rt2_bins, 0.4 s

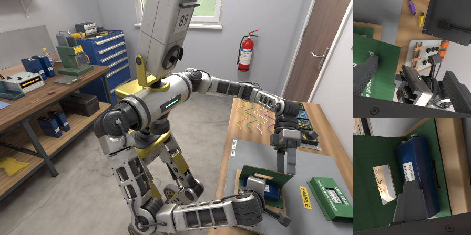R 478 14 73, -1 83 -56, 20 -55 -81, 0. L 528 46 172, 31 -73 -61, 20 -58 79, 96. Base. Camera 508 -459 646, -52 64 -56, 79 62 -2

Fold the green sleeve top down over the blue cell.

0 128 128 129 128 128 128 255 135 107 110 139 138 122 33 128 128 128
